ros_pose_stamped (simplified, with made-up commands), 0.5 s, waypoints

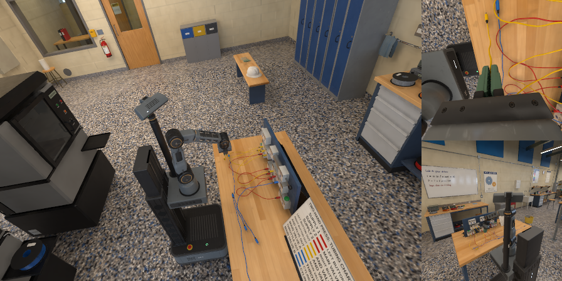R 368 143 226, -1 28 -96, 100 3 0, 3. Base. Camera 323 -980 1327, -3 76 -65, 98 -9 -15
pose: {position: {x: 0.3678, y: 0.1433, z: 0.2264}, orientation: {x: -0.689, y: -0.711, z: -0.101, w: 0.102}}
gripper: {position: 0.0034}
base: {forward: 0.0000, left: 0.0000, turn_left: 0.000}

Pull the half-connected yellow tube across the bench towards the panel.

pose: {position: {x: 0.3698, y: 0.0269, z: 0.0883}, orientation: {x: -0.664, y: -0.721, z: -0.136, w: 0.146}}
gripper: {position: 0.0004}
